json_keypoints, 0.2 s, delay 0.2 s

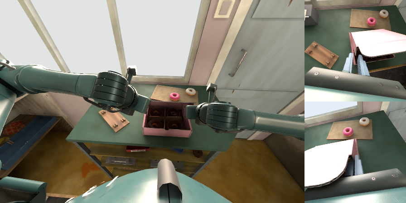R 455 -135 147, 74 4 -67, 8 -100 3, 2. L 406 90 200, 62 -12 -78, -29 -95 -9, 16. Base. Head 6 41. Camera 113 9 483, 75 9 -66, 11 -99 0
{"right": {"points": [366.4, -139.9, 227.9, 454.3, -124.4, 146.9, 456.0, -146.2, 147.5]}, "left": {"points": [332.1, 104.1, 293.3, 401.0, 73.1, 198.4, 411.5, 107.0, 201.6]}, "base": [0.0, 0.0, 0.000], "head": [0.113, 0.718]}

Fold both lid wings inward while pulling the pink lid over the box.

{"right": {"points": [366.9, -140.2, 227.6, 454.9, -125.3, 146.7, 456.4, -145.2, 147.2]}, "left": {"points": [350.1, 102.9, 318.2, 383.5, 36.8, 214.3, 432.2, 107.7, 220.7]}, "base": [0.0, -0.1, 0.001], "head": [0.111, 0.718]}
